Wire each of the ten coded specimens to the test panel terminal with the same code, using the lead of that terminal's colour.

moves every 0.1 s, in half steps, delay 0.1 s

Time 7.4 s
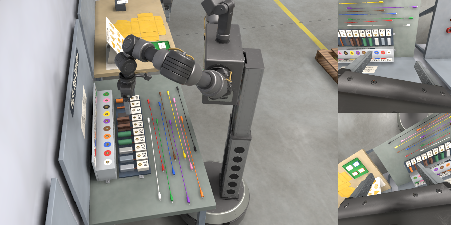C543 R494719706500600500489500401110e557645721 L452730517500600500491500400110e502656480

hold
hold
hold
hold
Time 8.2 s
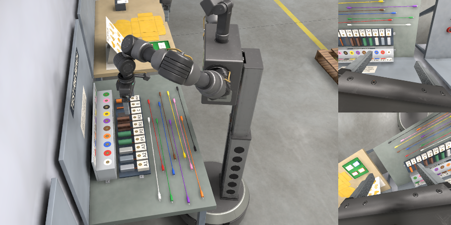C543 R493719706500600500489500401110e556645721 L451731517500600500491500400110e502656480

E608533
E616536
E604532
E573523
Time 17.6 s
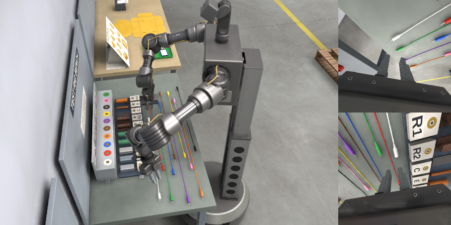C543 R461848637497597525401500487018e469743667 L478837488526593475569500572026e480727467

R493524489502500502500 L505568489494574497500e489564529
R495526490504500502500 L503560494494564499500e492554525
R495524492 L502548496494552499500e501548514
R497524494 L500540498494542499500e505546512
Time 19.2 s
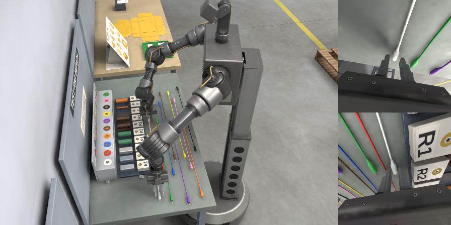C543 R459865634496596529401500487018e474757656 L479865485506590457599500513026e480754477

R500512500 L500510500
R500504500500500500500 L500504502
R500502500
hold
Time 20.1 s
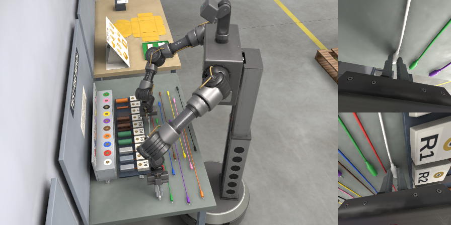C543 R459865633496596528401499487012e475758655 L479864486506591458599500515012e480755477

R502432478468516497500 L492410527531484505500
R504432476460520498500 L491406529535480507500
R504436474458520498500 L487414529537478509500
R501440472458520500500 L483420530537478511500
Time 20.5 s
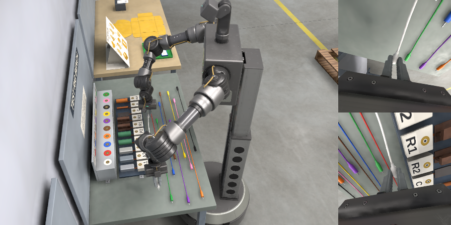C543 R459852628499600506400499498012e471750670 L477846491505597478597500526012e486741464

R501444470458520500500 L479426528537478513500
R499448470458522502500 L477430530538478515500
R499450470458520504500 L475434531536480515500
R501452468459520508500 L471438531536480517500
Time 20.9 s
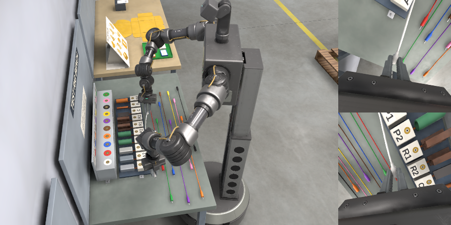C543 R459841622497597477401500513012e474746689 L473831497498600504591500540012e501731451

R503454468457520508500 L467440531536478519500
R501458466459520510500 L463446532534478519500
R499458464459522512500 L461448532534478519500
R498460462461522512500 L457452534532478521500
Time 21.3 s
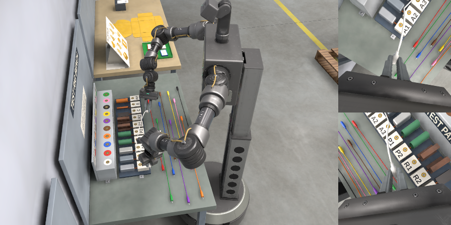C543 R459831615485586451404499527012e482750705 L466819504483595526584500554012e514727444

R496460460461522514500 L453454533530478523500
R496462456461522516500 L447456533530478525500
R494464452461522518500 L443460535531478527500
R489468449464522519500 L437466534529476527500
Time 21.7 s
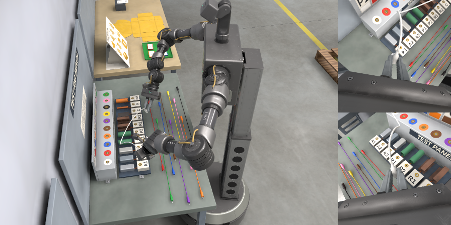C543 R458824607469568434409499542012e491759712 L456810510463583542575500566012e521726442

R487474445464524519500e545574486 L431472535527474530500
R481482444466524521500 L423480535527474530500
R474494442468524521500 L419486534525474530500
R467510443472526521500 L415498532521474530500e446542525
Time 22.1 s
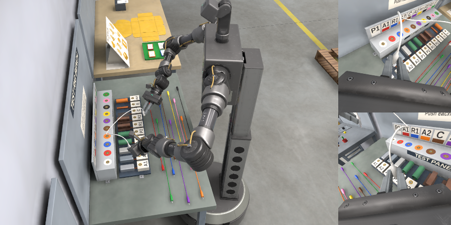C543 R455819595449546427418499557012e500774710 L442804518440565548562500578012e520728442

R463528443476528520500 L406510531519472530500e431550535
R459552452485530513500 L398532528514470525500
R460572462495532507500 L396554526508468517500
R469584473500530502500 L408580521503468510500
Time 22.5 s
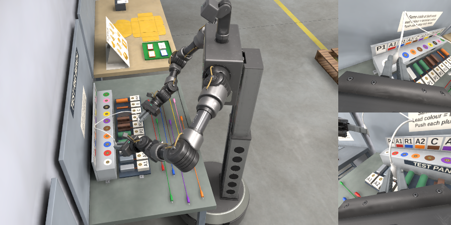C543 R447826585431529433430500572012e509791695 L422807523421546541546499589012e507738449

R480588480500528500500 L425596517500472504500
R491580489500522500500 L453594510500478500500
R497566492500514500500 L477584508500484500500
R502550496502508502500 L492568505e482544540
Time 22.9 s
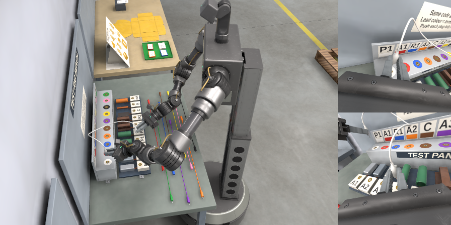C543 R443842582421529447444500583012e516801678 L408825526414544527529499596012e495754462

R502534498 L498548504
R500518498500500500500 L498524502
hold
R502500500
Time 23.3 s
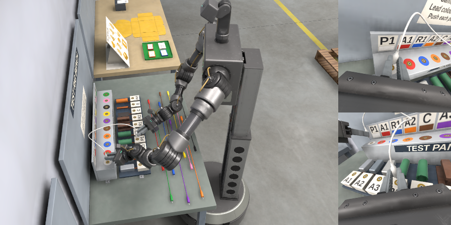C543 R443849582419529448446499584012e519804672 L408833527413543524527500596012e492761468

hold
R502500500 L502502500
R502510500500500498500 L504510498498500500500
R504520502 L506520497498498500500
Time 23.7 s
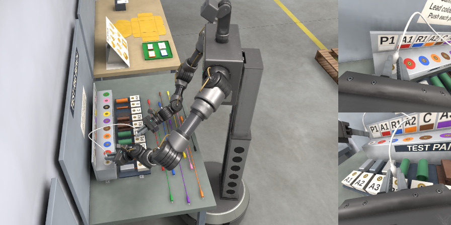C543 R443849582419529448446500584012e519804672 L408834527413544524527500596012e492761468

R504520502502500498500 L504520498
R502518502 L502516500
R500516500 L500516500
R500520500 L500522502
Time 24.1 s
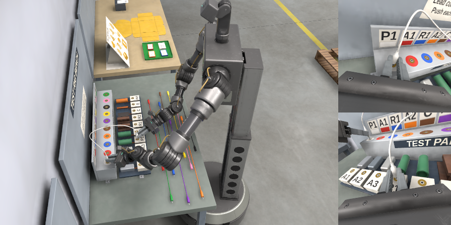C543 R444852582420530448446500584012e520804671 L408837526413543523526500597012e492763470

R500526500502500496500 L500526500500500496500
R500532500503500494500 L500528500497500494500
R500528498 L500526500
hold
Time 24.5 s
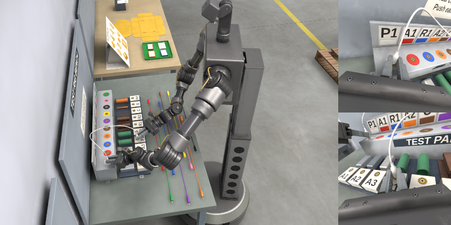C543 R444854582419529449446500584012e520804668 L408840526413543523526501597012e492765472

hold
L500516500499502494500
hold
hold
R500530498505498491500 L500522500499502492500
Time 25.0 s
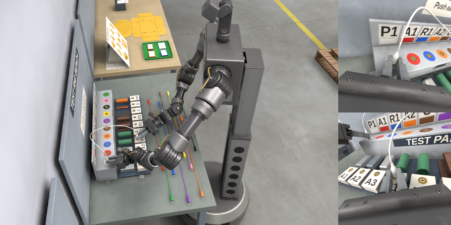C543 R444855582419529449446500584012e520805668 L408840526413543523526501597012e492766472

R498536498507498489500 L498528500
R498538498 L498530500497500492500
hold
L498530500497502490500
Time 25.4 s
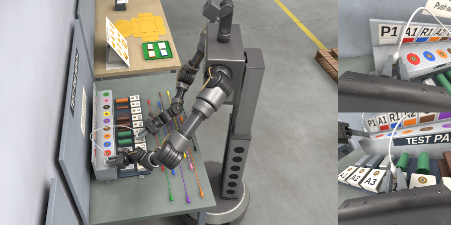C543 R444855582419529449446500584012e520805667 L408840526413543523525501597012e492766472

hold
hold
R500534498 L498534500497502490500
R498538498507500489500 L498538500497502488500
R498540498 L498540500
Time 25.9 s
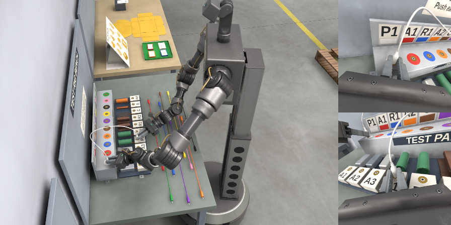C543 R444856582419529449446500584012e520805667 L408840526413543523526500597012e492766472

R498538498 L498538500
R500528498505498491500 L500528500497502492500
R500518498503498494500 L500518500497502494500
R500508498504498496500 L500510500500502496500
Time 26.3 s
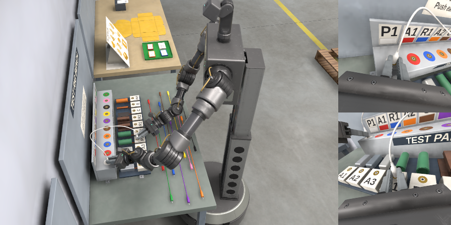C543 R444856582419529449447500585012e520805667 L408840526413543523526500597012e492766472

R500502500502498498500 L500502500500502498500
R500500500 L500500500
R500498500 L500498500
hold
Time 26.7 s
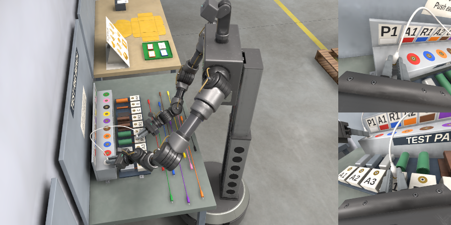C543 R444856582420530449446500584012e520805669 L408840526413544524527500596012e493766471

hold
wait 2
R502502500
R502508500
hold
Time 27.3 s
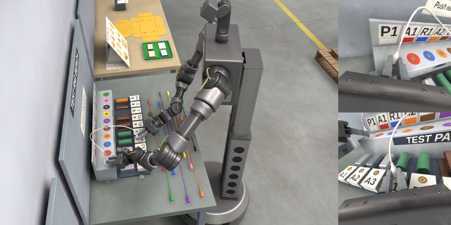C543 R444856582420530448446500584012e520805669 L408840526414544524527500596012e493765471

hold
R500504500
R500502500500500498514 L500498500500500502514
hold
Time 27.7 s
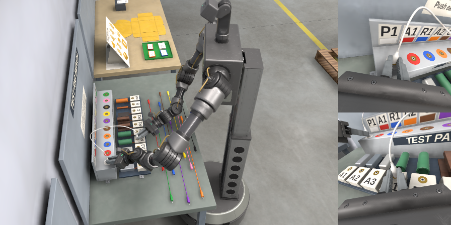C543 R444856582420530448446500584012e520805668 L408840526414544524527500596012e493765471

hold
R502500500
R504498502 L504500500
R517486514 L516492497500500498500
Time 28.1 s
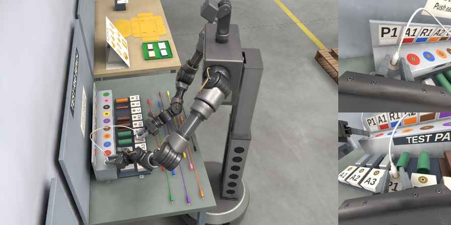C543 R444856582420530448446500584026e520805668 L408840526413544524527500596026e493765471

R535470531502500498500 L531482493499502494500
R549448552507496491500 L546466494495512488500
R557436569512490483500 L556452499492522481492
R556438587516486476500e481444640 L561446506490528477500
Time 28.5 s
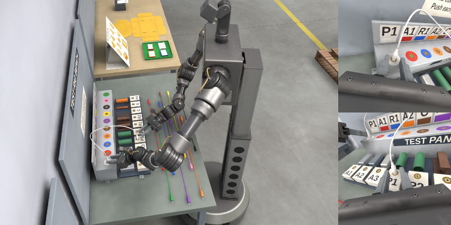C543 R450850587421534449445500584026e522804679 L413837525416547526529500596026e495761466

R553450597519482472500 L562450514489530473500
R550462602521482472500 L562460522487532471500e503422468
R546474602523482472500 L561468528485534471500
R546482602525480471500 L561476534481534472500
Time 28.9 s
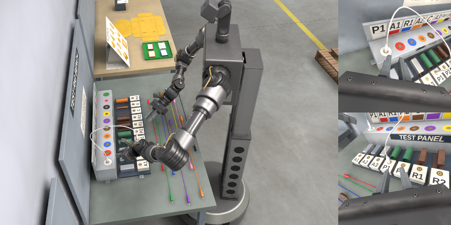C543 R461839606435553446437500577026e518791707 L426826528432563537548501588018e498745456

R542488601527480471500 L560484537481534474500
R537494599529480471500 L558492537479534474500
R533498599529482471500 L554498537478532476500
R531500592528482475500 L548502538478530478500
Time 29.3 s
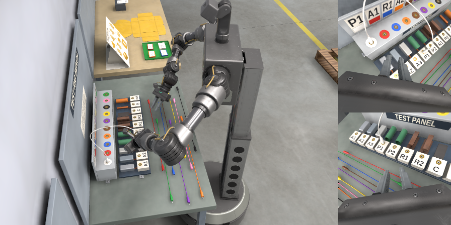C543 R470836626453573451427499568026e513771725 L438823535454578541567501574018e494736456

R528502582526484477500 L541504534480528482500
R522504568522488482500e475444514 L533504527483522486500
R515502553519492486500 L526504520487518489500
R509502529511494491500 L515504511491510493500
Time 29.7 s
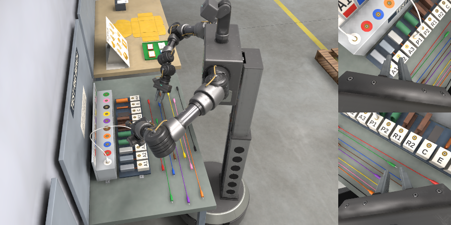C543 R476836643470587461420500560026e508758731 L446823541471589537580501560018e485732463

hold
hold
L500500500
B500500501
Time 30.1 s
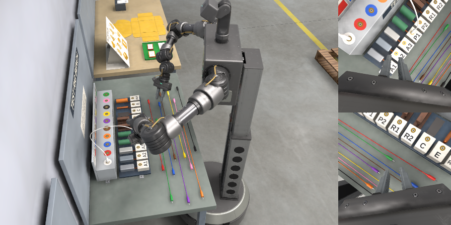C543 R477836647474590464419500558026e507754731 L448824543476591534583501556018e482731466

B500500509
B500500525
B500500543
L502500494 B500500558
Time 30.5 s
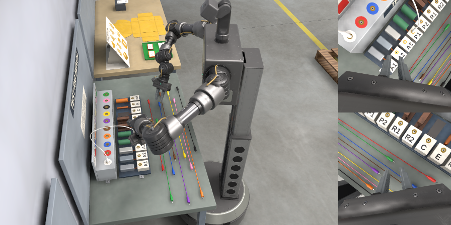C543 R475836645475590463417500556026e503754729 L450823540475591534581501558018e485731464

R500498494 B500500567
L502500496 B500500572
R500500498 B500500568
B500500561
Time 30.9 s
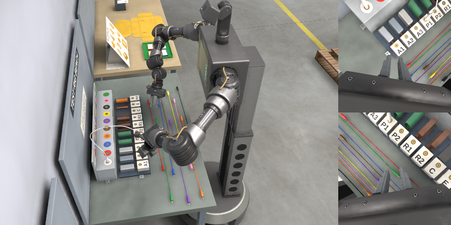C543 R468836625482590460408500540026e480754715 L462824518469591529569501572018e511731450

B500500548
B500500532
R499500504 B500500514
L497500503
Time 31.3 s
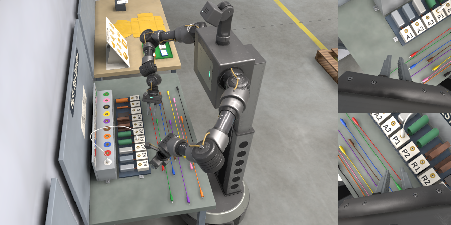C543 R465836610488590458404500526026e464755700 L474824503465591524558501581018e532731442

hold
R501500502
hold
hold
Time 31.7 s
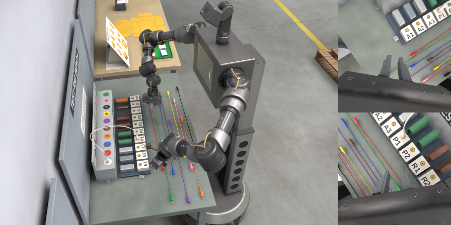C543 R464836610489590457403500526026e463754700 L474824503465591524558501582018e533731442

hold
hold
hold
R498502531511494497500 L508504517496510493500
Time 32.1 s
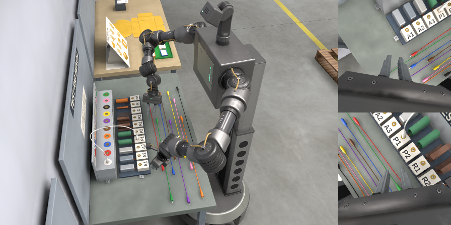C543 R465836610488590458403500526026e463754700 L474824503465591524558501582018e533731442

R497504559522488496500 L516510533490520485500
R492506585531484494500 L521516547483528479500
R489508596537484493500 L521522553479530478500
R486510606541482494500 L520526557477532477500
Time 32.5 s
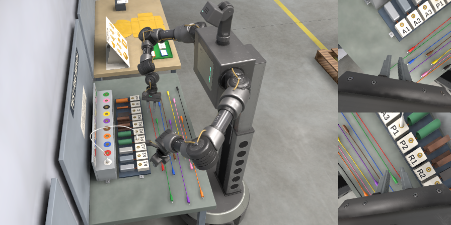C543 R464836620493595469402500519026e462750701 L477826508476595521567500574018e523730447

R488512607541480494500 L520532555475534479500
R489514609543480495500e484474490 L518536555474536481500
R486516612542480497500 L517542554474534483500
R484520614542480499500 L511550551471534484500
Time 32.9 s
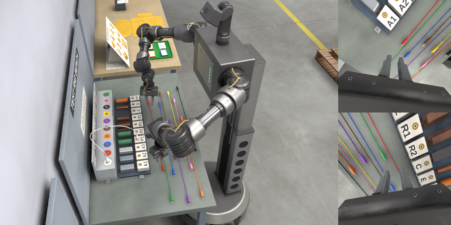C543 R462839641500600495400500506026e459744700 L481832520494599508583500556018e503732464

R483526616541482501500e488486484 L508556548471534486500
R482534620541482503500e488492482 L507566543471534486500
R481542615538482504500 L503570534472532490500
R488552592532484504500 L501566519475526493500
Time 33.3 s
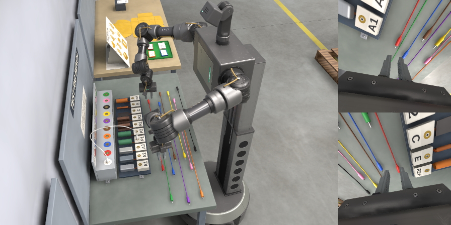C543 R458844665498597523400500493026e458741698 L483843529505599488594500535018e488739489

R493556566528488503500 L499556510481522495500
R497550534520494503500 L499542504486514496500
R501540513512498503500 L500530500492508500500
R502522501 L501516498496504501500
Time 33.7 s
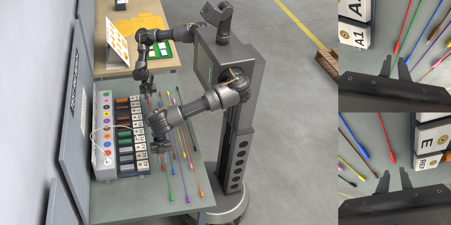C543 R456855680494591541401500485026e458749694 L483855532506596473598499519018e484748506

hold
hold
hold
R500518500500498500500 L500516500
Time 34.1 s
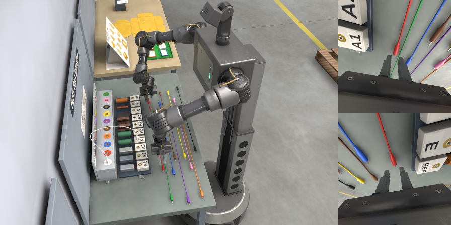C543 R457857680493590543401500484026e458751692 L483857532505596471598500518018e485750508

R500534500 L502532499
R500540500 L504540499
R500536500500498500500 L502536499
R500530500 L502530499e513528499
